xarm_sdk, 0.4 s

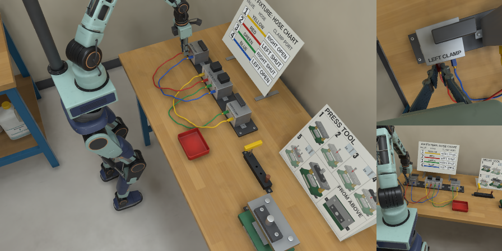R 530 75 66, 8 -1 -100, -8 -100 1, 12. Camera -121 -1124 1319, 29 51 -81, 88 -48 1
arm.set_servo_cartesian([530.1, 74.7, 65.6, 179.5, -4.8, -4.7])
arm.set_gripper_position(72)

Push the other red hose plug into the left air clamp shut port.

arm.set_servo_cartesian([544.1, 72.9, 65.7, 179.6, -5.8, -4.7])
arm.set_gripper_position(2)
